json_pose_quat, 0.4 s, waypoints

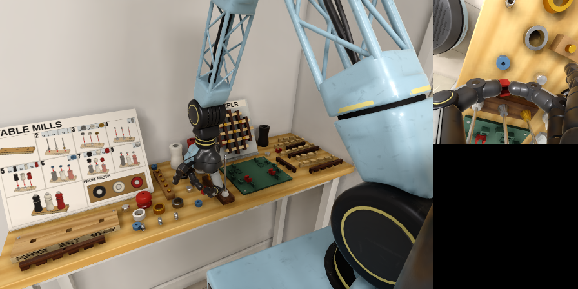R 574 103 43, 9 4 -99, 89 45 10, 9, tips 0 -18 158, 30 101 174, 0 14 160, -30 100 174. Base. Camera -73 313 547, 83 -34 -44, -38 -93 -1
{"arm": {"position": [0.574, 0.103, 0.043], "rotation": [0.027, 0.524, 0.850, 0.043], "gripper": 0.009, "thumb": [0.000, -0.018, 0.158], "index": [0.030, 0.101, 0.174], "middle": [0.000, 0.014, 0.160], "ring": [-0.030, 0.100, 0.174]}, "base": [0.000, 0.000, 0.000]}

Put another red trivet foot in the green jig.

{"arm": {"position": [0.573, 0.090, 0.144], "rotation": [0.026, 0.525, 0.850, 0.041], "gripper": 0.000, "thumb": [0.000, -0.012, 0.155], "index": [0.030, 0.096, 0.176], "middle": [0.000, 0.006, 0.156], "ring": [-0.030, 0.098, 0.175]}}
